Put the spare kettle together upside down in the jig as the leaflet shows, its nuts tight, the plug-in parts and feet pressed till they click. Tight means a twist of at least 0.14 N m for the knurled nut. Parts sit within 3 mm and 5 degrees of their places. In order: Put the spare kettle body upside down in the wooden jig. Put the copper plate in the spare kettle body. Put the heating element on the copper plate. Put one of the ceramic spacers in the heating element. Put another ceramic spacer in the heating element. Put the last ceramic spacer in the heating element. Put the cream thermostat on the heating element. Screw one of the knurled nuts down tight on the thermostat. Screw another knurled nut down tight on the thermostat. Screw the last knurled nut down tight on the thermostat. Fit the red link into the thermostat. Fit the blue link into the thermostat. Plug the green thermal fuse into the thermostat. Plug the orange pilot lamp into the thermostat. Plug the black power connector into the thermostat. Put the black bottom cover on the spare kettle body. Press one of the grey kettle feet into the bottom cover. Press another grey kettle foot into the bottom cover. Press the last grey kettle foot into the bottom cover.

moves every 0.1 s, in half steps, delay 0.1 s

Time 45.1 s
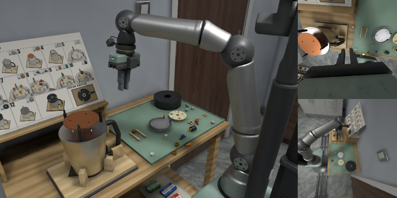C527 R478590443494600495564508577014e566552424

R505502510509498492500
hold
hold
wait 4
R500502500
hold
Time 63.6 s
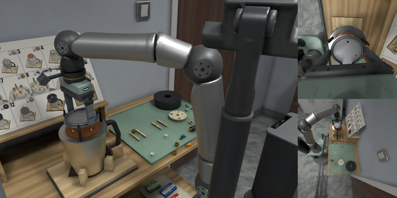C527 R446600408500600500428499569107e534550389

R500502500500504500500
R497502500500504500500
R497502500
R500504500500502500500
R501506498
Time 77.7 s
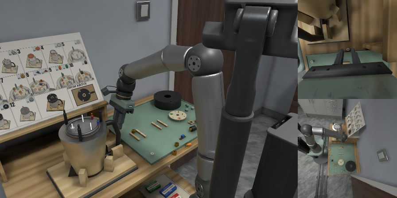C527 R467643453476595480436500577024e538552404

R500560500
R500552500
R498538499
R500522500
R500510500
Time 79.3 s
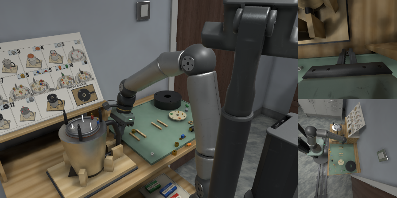C527 R466652453476595480436500577011e536553408

R500404500
R497386495500496500500
R492380485499488502500
R477388459499468502500
R460402433498446499500
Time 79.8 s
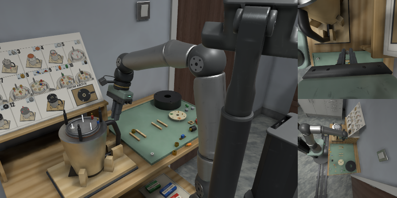C527 R464622449478595478428499569011e539550398

R449414419498436499500
R447420414500432500500
R448420413500432500500
R450424414498432499500
R452444421497436500500
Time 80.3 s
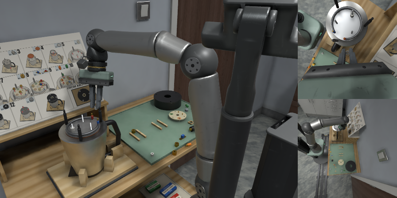C527 R449597423498595470400500506011e532552401

R457470431497446500500
R476502458500468500500
R492524485500488500500
R498520499
hold
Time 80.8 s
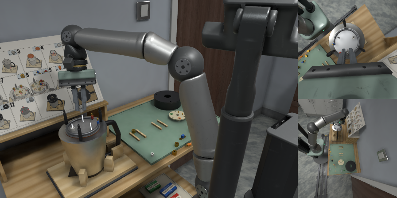C527 R444598416505595469401500486011e526554403

R500500500
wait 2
R500504500
R501510498
R501510498
R500508500
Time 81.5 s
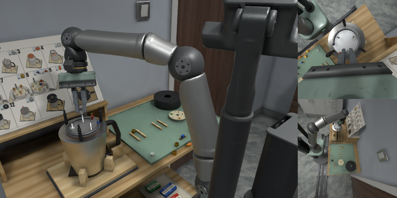C527 R444600416504595469401500486011e526554403

R500508500
R500508500
hold
hold
hold
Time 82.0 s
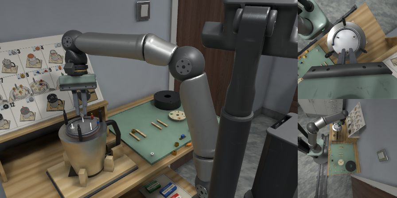C527 R444601416504595469401500486011e527554403

R500512500
R500522500
R500524500
R500520500
R500512500
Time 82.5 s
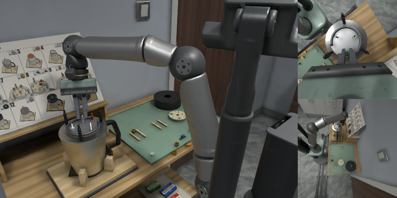C527 R444606416505595469401500486011e527554403

R500504500
hold
hold
R500500500502498501510
R500500500500498500507
R500500500500500500500
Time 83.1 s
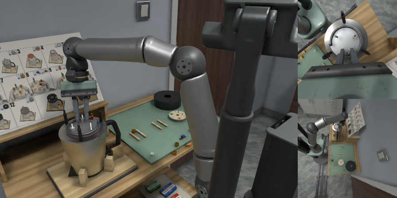C527 R445606416505595470401500485018e527554403

hold
R500492500
R499480504
R501456511500504500500
R507430522503512500500
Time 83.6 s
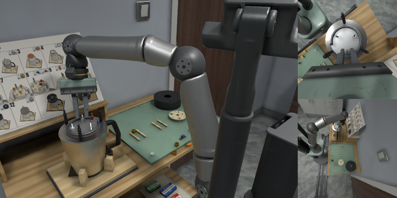C527 R444601417504595470401500487018e527554403

R521430531506530500500
R535456536508550499500
R547480538513562498500
R549494538514566496500
R551504536512568495500
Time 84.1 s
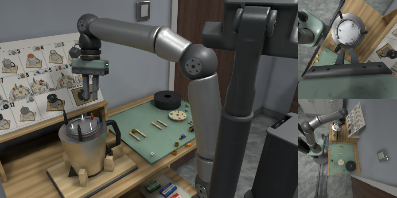C527 R454591427493598480406500534018e536550395

R555512534511568494500
R563526528512566492500
R572546520511564491500
R578566507508556491500
R578584496507542492500
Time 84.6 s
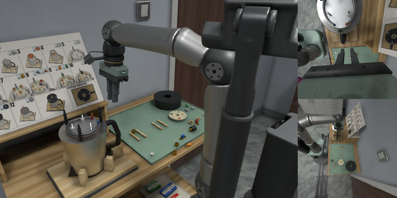C527 R473601433492600495443500582018e546548378

R577592487504534493500
R576594486502532494500
R576594486502530494500e514508444
R574594485502530494500
R567594487502528494500
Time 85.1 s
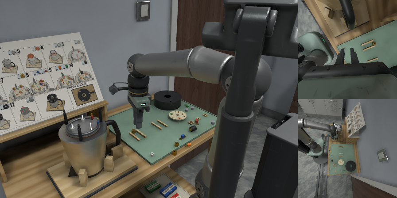C527 R494628429497600499471500596018e552550362

R555590489502522494500
R536574492501514496500
R517550496500506497500
R504526498
R500510500500500500500
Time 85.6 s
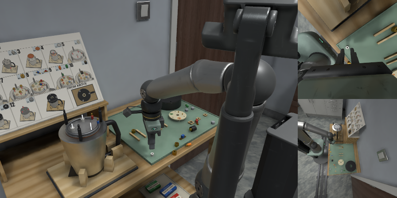C527 R503645427500600500483500599018e552550361

hold
hold
hold
R500508500500500500506
R498520499
R500530497
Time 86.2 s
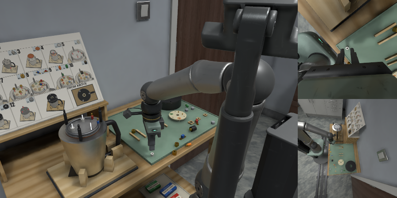C527 R503647427500600500483500599024e552549363

R500536500
R500530500
R500520500
hold
R500502500
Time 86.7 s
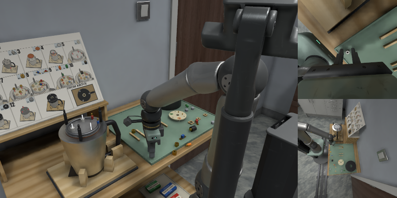C527 R502654427500600500483500599024e551549366

hold
hold
R500500500500500500476
hold
hold
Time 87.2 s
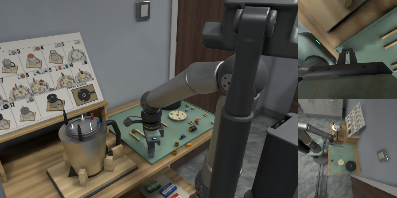C527 R502654427500600500483500599012e551549366

hold
R500498500
R500484500
R498464499
R487434494
R471412488
R449404477498502499500
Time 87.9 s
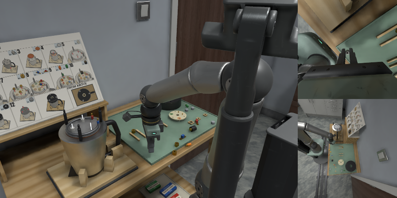C527 R500643426499600500483500599012e553550360

R428404467e495500493
R418406463
R416406462
R416408462
R415408461500502500500
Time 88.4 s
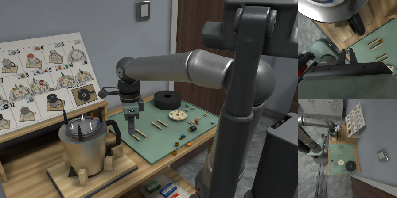C527 R480616417500600500484500599012e551549363

R414410462
R412418461499502502500
R414440462
R421466466
R450500478
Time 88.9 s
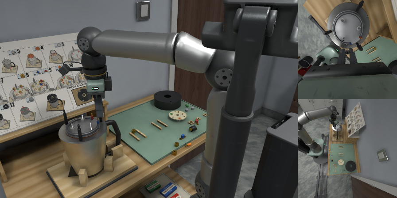C527 R457595407500600500485500599012e541548381

R481524491
R497520497
hold
hold
hold
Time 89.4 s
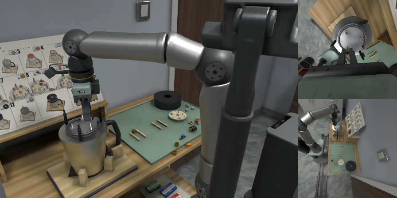C527 R453598405500600500485500599012e540548383

R499506502
R499512502500502500500
R500512500
R500508500
R500508500
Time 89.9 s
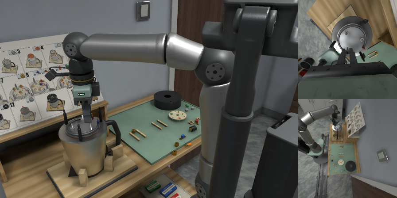C527 R452601405500600500486500599012e540548383

R500508500
hold
hold
hold
R500512500
R500522500
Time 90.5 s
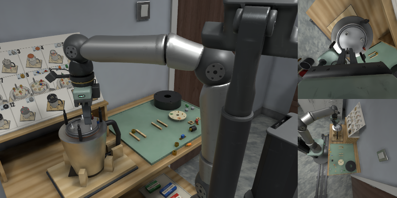C527 R453602405500600500486500599012e540548383

R500524500
R500520500
R500512500
hold
hold
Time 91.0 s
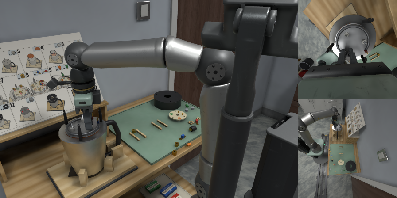C527 R453607405500600500486500599012e540548383

R500500500500500500510
R500500500500500500506
hold
hold
R500498500
R500486500
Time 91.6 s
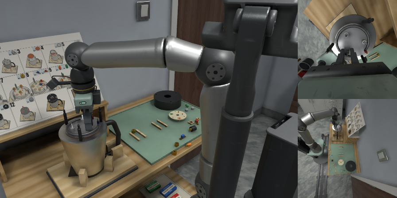C527 R453607405500600500486500599018e540548383

R502470501
R509448511500498500500
R523438525500496500500
R546472553500494500500
R566514576500492500500
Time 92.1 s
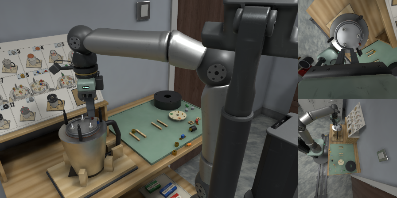C527 R458596411499600500483500599018e543548380

R577534585500490500500
R579540586501490498500
R577544591501492498500
R578558596500492497500
R572568594498492496500
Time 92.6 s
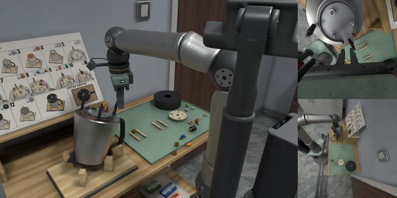C527 R480603434498600501474499597016e547548373

R570570593498490496500
R570566587500488497500
R573550584501490498500
R576540587501490498500
R574540585500490500500
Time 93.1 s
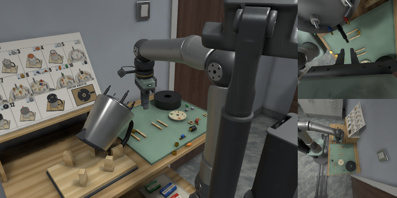C527 R503619461500600500464500593018e547548381

R576540584500490500500
R577542585501490498500
R577542585501492498500
R576540584501492498500
R576540584501490498500e514514570
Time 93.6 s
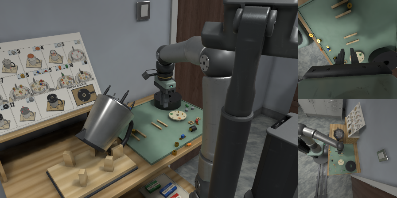C527 R522629482500600499457501590018e547550398

R574542583503490500500
R565548572502492501500
R548552555500494500500
R528546532
R508532512
